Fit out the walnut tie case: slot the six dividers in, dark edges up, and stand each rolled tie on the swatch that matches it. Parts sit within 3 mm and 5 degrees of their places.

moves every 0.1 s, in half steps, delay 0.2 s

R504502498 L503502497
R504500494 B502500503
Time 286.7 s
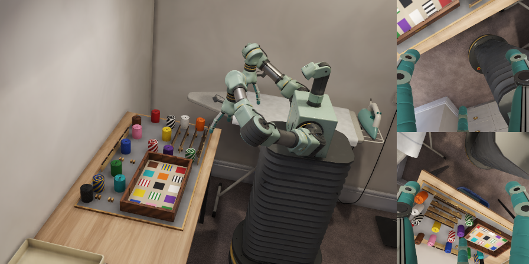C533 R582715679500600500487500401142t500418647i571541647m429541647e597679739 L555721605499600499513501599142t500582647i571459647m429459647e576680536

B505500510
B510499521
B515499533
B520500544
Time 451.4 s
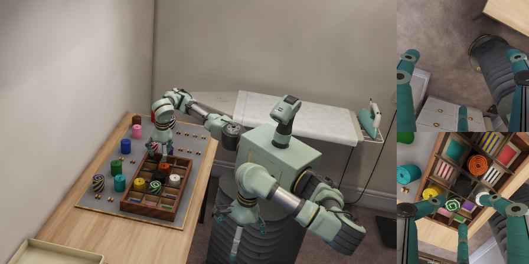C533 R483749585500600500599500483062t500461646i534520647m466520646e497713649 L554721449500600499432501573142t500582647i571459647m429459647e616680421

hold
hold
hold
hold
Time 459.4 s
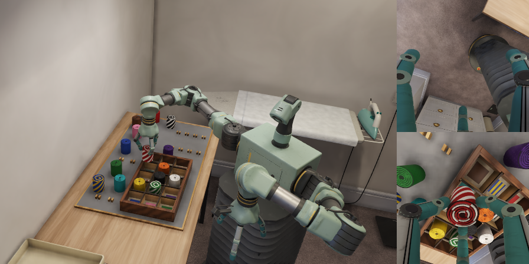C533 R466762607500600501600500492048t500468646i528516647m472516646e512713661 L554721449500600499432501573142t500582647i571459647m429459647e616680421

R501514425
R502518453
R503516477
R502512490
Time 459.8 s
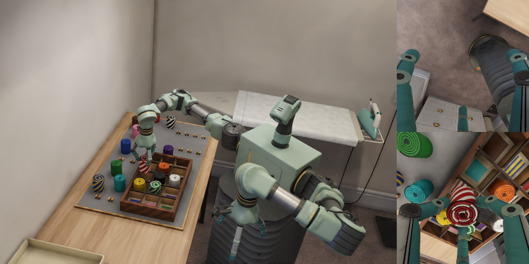C533 R465764590500600501600500493048t500468646i528516647m472516646e499714652 L554721449500600499432501573142t500582647i571459647m429459647e617680421

hold
hold
hold
hold
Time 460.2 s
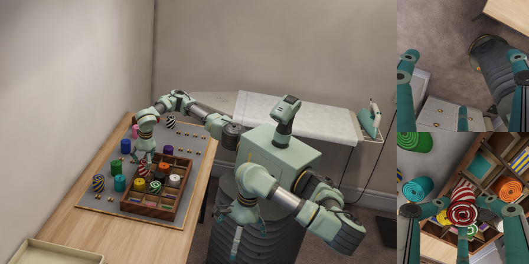C533 R465766588500600500600500493048t500468646i528516647m472516646e497715650 L554721449500600499432501573142t500582647i571459647m429459647e617680421

R503498501
R503500501
R503506503
R505514502
R504526500
R504536500
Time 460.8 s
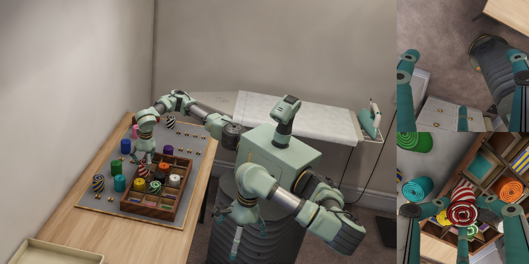C533 R465767588500600500600500493048t500468646i528516647m472516646e497715650 L554721449500600499432501573142t500582647i571459647m429459647e617680421

R503544501
R503548501
R503546501
R503540501498500501500
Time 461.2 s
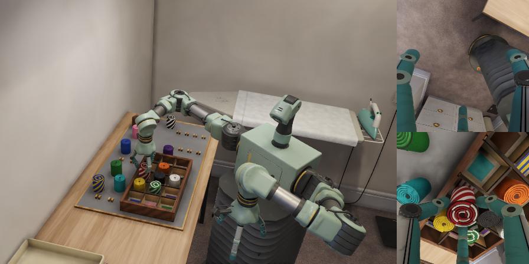C533 R465772588500600500600500493048t500468646i528516647m472516646e498715650 L554721449500600499432501573142t500582647i571459647m429459647e617680421

R504528498
R504516500
hold
hold
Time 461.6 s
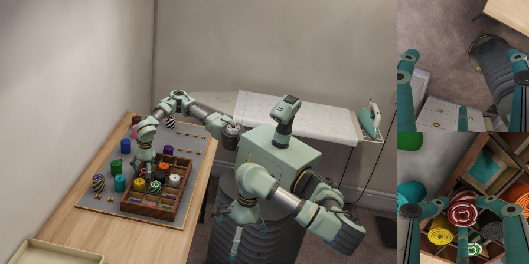C533 R465780588500600500600500493048t500468646i528516647m472516646e498715650 L554721449500600499432501573142t500582647i571459647m429459647e617680421

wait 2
Rt500505499i494496498m506497498
Rt500499500i500500501m501500500
R502498499t500498500i501501500m499501500
R502496499t500497500i502501500m498501500
R502486499t500497500i503502500m497502500
R503474501t500495500i505503500m495503500
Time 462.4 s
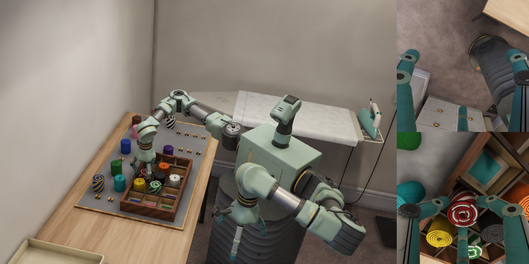C533 R465781588500600500600500493051t500466647i529517647m471517646e498715651 L554721449500600499432501573142t500582647i571459647m429459647e616680421

R499458507
R495448518500502500500
R483446539500504500500
R470454560500508500500
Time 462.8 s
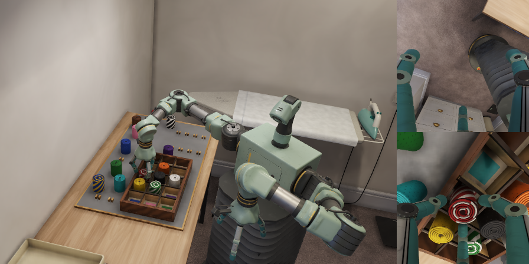C533 R465778588500600500600500493061t500461647i533519647m467519647e498715651 L554721449500600499432501573142t500582647i571459647m429459647e616680421

R458468585500510500500e528498527
R447482604500512500500
R442490617502514499500
R438496623502514499500
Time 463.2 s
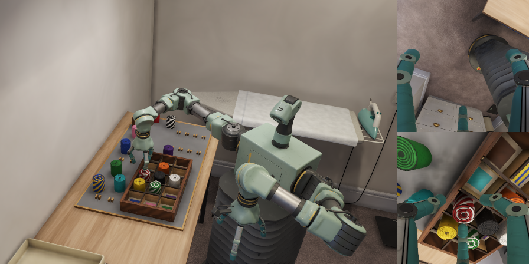C533 R460770597500600499599500490063t500461647i534520647m465520647e502714654 L554721449500600499432501573142t500582647i571459647m429459647e617680421

R439496625503516501500
R439498625501516502500
R438496623501516502500e497500499
R437496621501514502500e490506493
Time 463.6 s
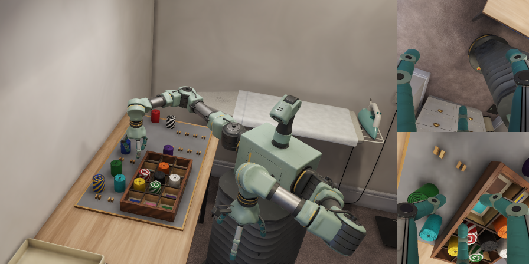C533 R450770617501600500598499482063t500460647i535520647m465520647e507713658 L554721449500600499432501573142t500582647i571459647m429459647e617680421

R443500614501514502500
R448504603501512502500
R461510582503510501500
R472510559503506501500
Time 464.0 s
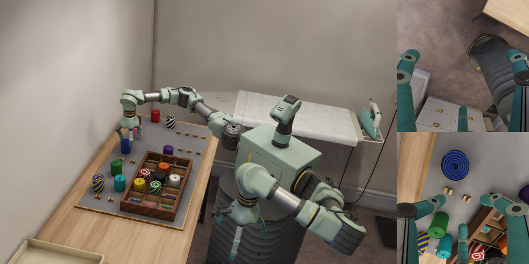C533 R439770638500600499596499473063t500460647i535520647m465520647e507713658 L554721449500600499432501573142t500582647i571459647m429459647e617680421

R485510534503504501500
R495506518
hold
hold
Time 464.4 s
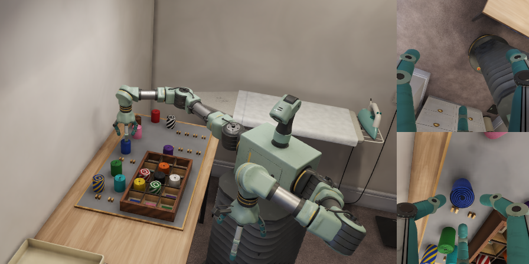C533 R433772649500600500595500468063t500460647i535520647m465520647e503713655 L554721449500600499432501573142t500582647i571459647m429459647e617680421

hold
R502502499
R501508497498500501500
R501522497
R503534497
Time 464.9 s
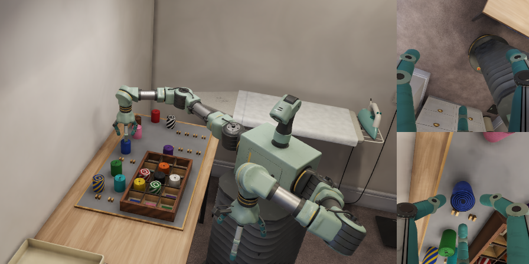C533 R433773650500600500595500468063t500460647i535520647m465520647e503714655 L554721449500600499432501573142t500582647i571459647m429459647e617680421

R504544498
R504544498
R503534501
R503522501
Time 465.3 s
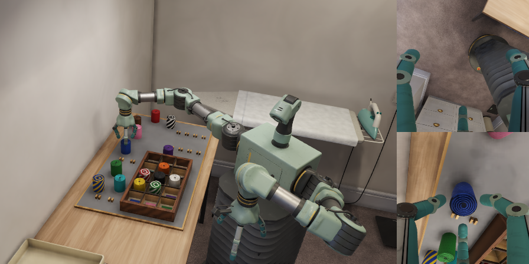C533 R432778650500600500595500468063t500460647i535520647m465520647e503714655 L554721449500600499432501573142t500582647i571459647m429459647e617680421

R503510501501502502500
hold
hold
hold
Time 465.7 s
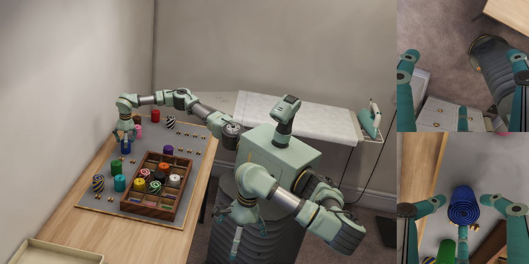C533 R432784650500600500595500468063t500460647i535520647m465520647e503715655 L554721449500600499432501573142t500582647i571459647m429459647e617680421

Rt500504500i496498500m504498500
Rt500512500i489494500m510494500
Rt500512500m510494500
Rt500512500i489493500m510494500
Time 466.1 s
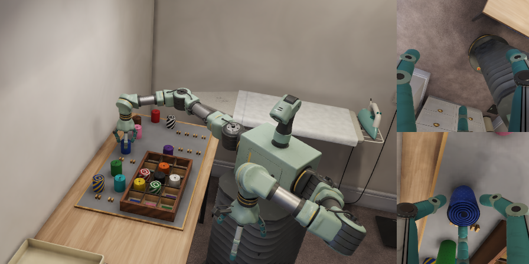C533 R432784650499600500595500467060t500462647i533519647m467519647e503715655 L554721449500600499432501573142t500582647i571459647m429459647e617680421

Rt500502499i496497498m503498499
R504494498t500506497i491494496m508496497
R502486499t500510495i486492493m513493494
R502474499i486492494
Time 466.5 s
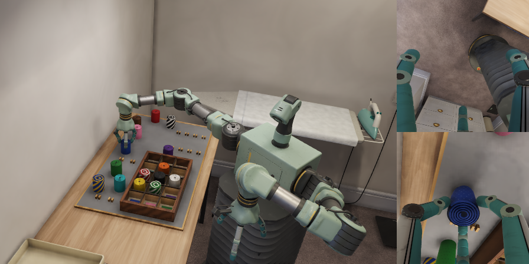C533 R432784650499600500595501467050t500468648i529517648m471517648e503715655 L554721449500600499432501573142t500582647i571459647m429459647e617680421

R503454501m513493495
R505436497
R508424488
R510420473
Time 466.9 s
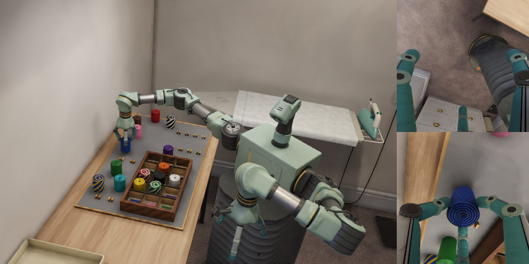C533 R432779650499600500595501467048t500469646i528516647m472516646e503714655 L554721449500600499432501573142t500582647i571459647m429459647e617680421

R515430451
R522444428e497500499
R529462401e494504496
R534472383e487506491
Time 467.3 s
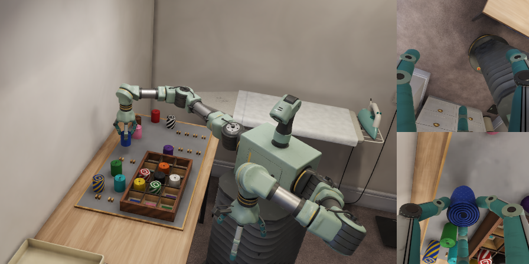C533 R434767645499600500595501467048t500469646i528516647m472516646e504712656 L554721449500600499432501573142t500582647i571459647m429459647e617680421

R535478371e480506485
R538482368499500498500
R537482366
R540482367
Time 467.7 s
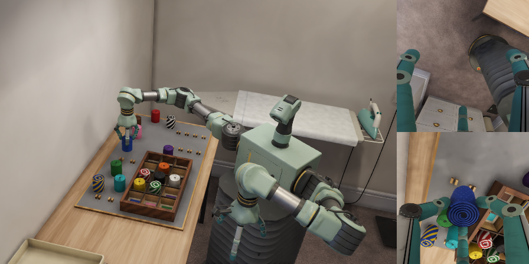C533 R439763625499600500595501467048t500469646i528516647m472516646e503713655 L554721449500600499432501573142t500582647i571459647m429459647e617680421

R540482367
R540482367
R537482366
R537482366
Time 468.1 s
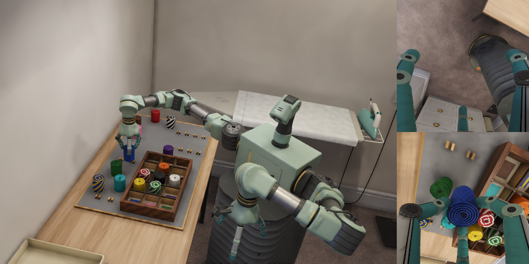C533 R445760603500600500595500467048t500469646i528516647m472516646e497714650 L554721449500600499432501573142t500582647i571459647m429459647e617680421

R537482366
R538482368
R539484370
R537486375e444502407
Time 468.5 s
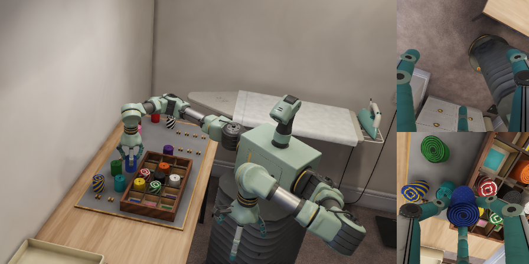C533 R450758580500600500595500467048t500469646i528516647m472516646e488715640 L554721449500600499432501573142t500582647i571459647m429459647e617680421

R534494387e451502413
R529506405
R522522433
R514534458
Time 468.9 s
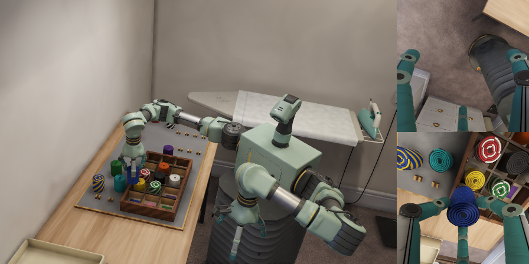C533 R456757560500600500595500467048t500469646i528516647m472516646e479716625 L554721449500600499432501573142t500582647i571459647m429459647e617680421

R509540481
R505538491
R504528498
R502516499
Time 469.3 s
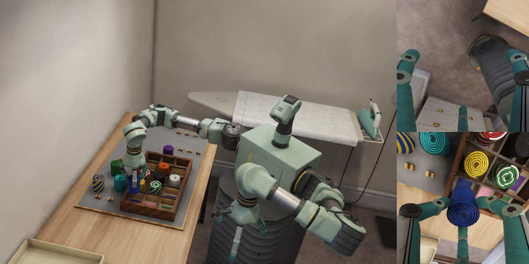C533 R458763552500600500595500467048t500469646i528516647m472516646e476719619 L554721449500600499432501573142t500582647i571459647m429459647e617680421

hold
hold
hold
R503498501
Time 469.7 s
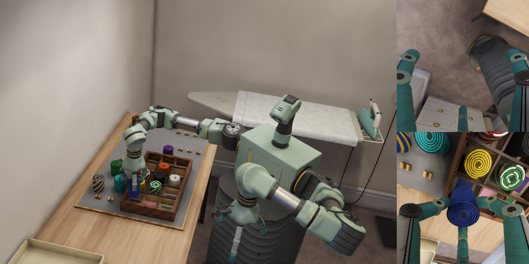C533 R458766552500600500595500467048t500469646i528516647m472516646e476721619 L554721449500600499432501573142t500582647i571459647m429459647e617680421

R503500503
R503506503
R505514502
R505524502
R505536502499498503500
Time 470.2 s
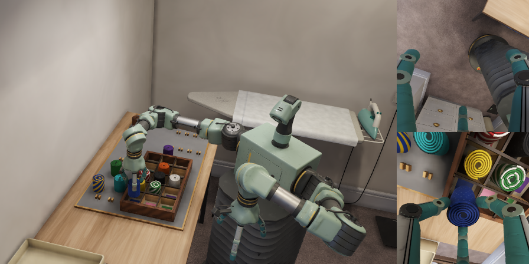C533 R458767552500600500595500467048t500469646i528516647m472516646e476721619 L554721449500600499432501573142t500582647i571459647m429459647e617680421

R503544501
R503550501
R503546501500500500500
R503540501
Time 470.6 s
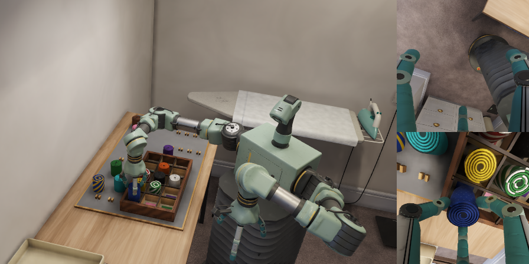C533 R458773552499600500595501468048t500469646i528516647m472516646e477723620 L554721449500600499432501573142t500582647i571459647m429459647e617680421

R502526499
R504516498
hold
hold
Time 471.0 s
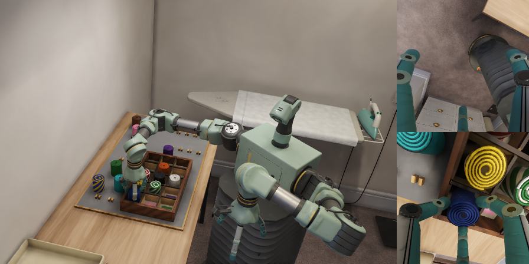C533 R458780553500600500595500468048t500469646i528516647m472516646e477726621 L554721449500600499432501573142t500582647i571459647m429459647e617680421

hold
R503498501t500507498i490494497m510495497
Rt500502499i497498499m504498499
Rt500499500i501500500m499500500
R503494501t500498500i502501500m498501500
R503486501t500497500i502502500m497502500
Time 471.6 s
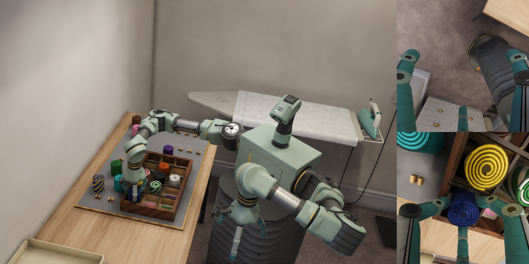C533 R458781552499600500595500468050t500468646i529517647m471516647e477727621 L554721449500600499432501573142t500582647i571459647m429459647e617680421

R503474501t500496500i503502500m497502500
R498460505t500495500i504503500m496503500
R492448512500498500500t500496500m497502500
R478446530500494500500i502501500
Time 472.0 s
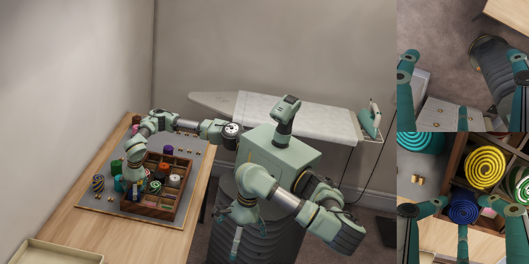C533 R458779553500600500595500468057t500464646i532518647m468518647e477726621 L554721449500600499432501573142t500582647i571459647m429459647e617680421

R463452548500492500500
R444468570500488500500
R433482584500486500500
R429494590500484500500
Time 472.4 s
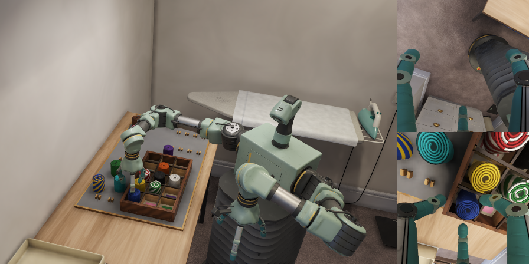C533 R454771558500600500596500471063t500461646i534520647m466520647e478722623 L554721449500600499432501573142t500582647i571459647m429459647e616680421

R433502584500484500500
R447508566503488501500
R463512548503490501500
R480510529
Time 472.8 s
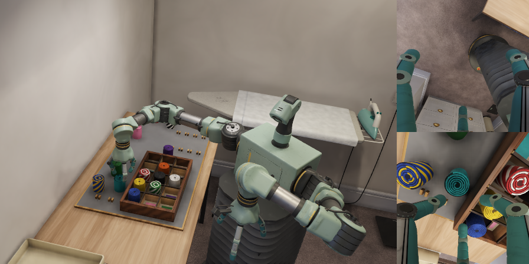C533 R442770572500600499598500480063t500461646i534520647m466520647e481720630 L554721449500600499432501573142t500582647i571459647m429459647e617680421

R493508514
R500502504
hold
hold
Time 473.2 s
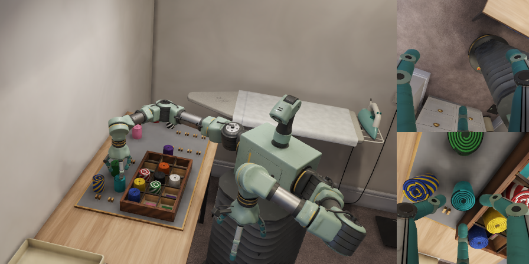C533 R438773577500600500599500483063t500461646i534520647m466520647e482720632 L554721449500600499432501573142t500582647i571459647m429459647e617680421

R504502498
R504508498498500501500
R503522497
R504534498
R504544498
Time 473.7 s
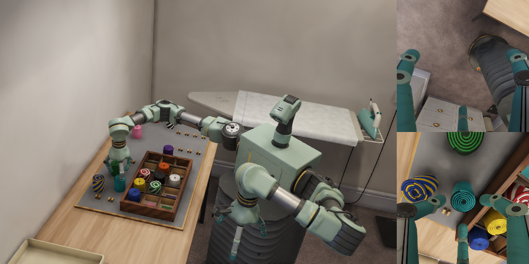C533 R438774577500600500599500483063t500461646i534520647m466520647e482720632 L554721449500600499432501573142t500582647i571459647m429459647e617680421

R504546498
R502536499
R503524501
R503510501
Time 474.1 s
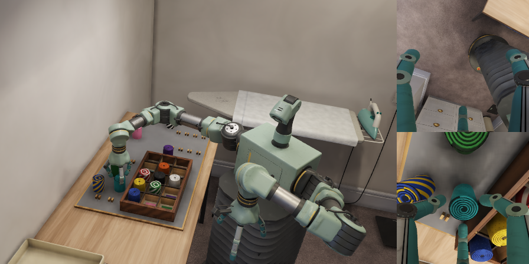C533 R438781577500600500599500483063t500461646i534520647m466520647e483722632 L554721449500600499432501573142t500582647i571459647m429459647e617680421

hold
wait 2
Rt500504500i496497500m504498500
Rt500512500i489494500m510494500
Ri489494500m510494500
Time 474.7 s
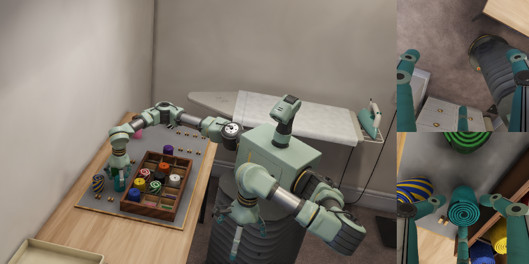C533 R438784577500600500599500483063t500461646i534520647m466520647e483723632 L554721449500600499432501573142t500582647i571459647m429459647e617680421

Rt500512500m510494500
Rt500502499i496497498m503498499
R504494498t500505497i491494495m508495496
R504486498t500509496i486491494m513492494
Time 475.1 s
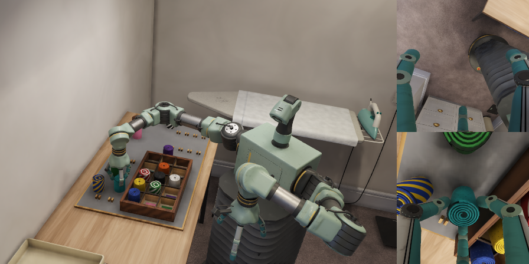C533 R438784577500600500599500483050t500468647i529517648m471517648e483723632 L554721449500600499432501573142t500582647i571459647m429459647e617680421

R504474498
R503454501
R503438501m512494496
R503420501
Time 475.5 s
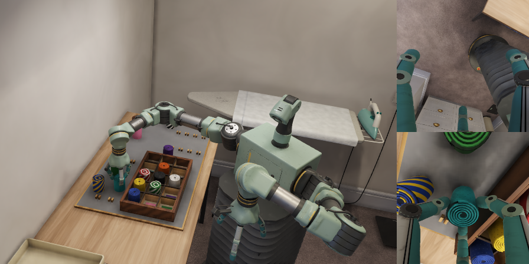C533 R438782577500600500599500483049t500468647i528516647m472516646e483722632 L554721449500600499432501573142t500582647i571459647m429459647e617680421

R505412502t500510497
R515412509
R525420521502498499500
R544436539502496499500
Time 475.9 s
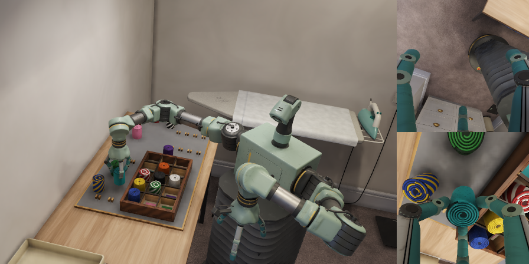C533 R438771577500600499599500483049t500468647i528516647m472516646e482720632 L554721449500600499432501573142t500582647i571459647m429459647e617680421

R562452557500494500500
R578466574500492500500
R589476584500492500500
R593482587500490500500
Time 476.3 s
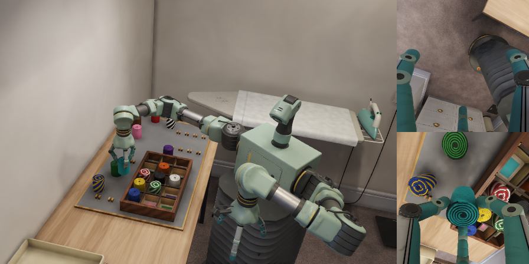C533 R443760582500600500599500485049t500468647i528516647m472516646e486716637 L554721449500600499432501573142t500582647i571459647m429459647e617680421

R592486585500492500500e583486581
R583496574500492500500e577494568
R570508562501494497500
R549524544
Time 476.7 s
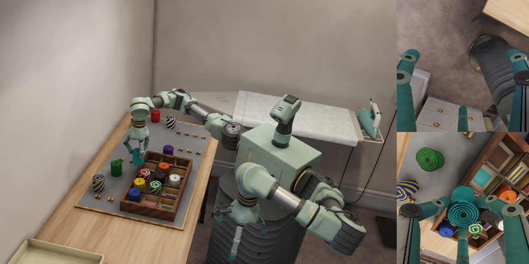C533 R458757597499600500599501490048t500468647i528516647m472516646e500713652 L554721449500600499432501573142t500582647i571459647m429459647e617680421

R530536528
R515540513500498500500
R507536506
R504526500
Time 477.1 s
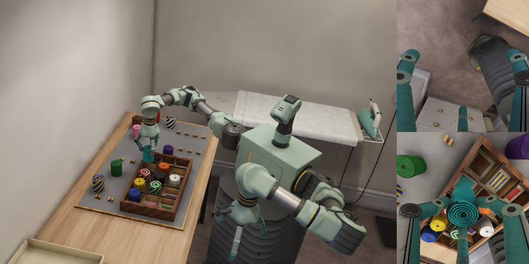C533 R467760605500600500600500493048t500468647i528516647m472516646e510713660 L554721449500600499432501573142t500582647i571459647m429459647e616680421

R504514500
R504506500
hold
R502498499
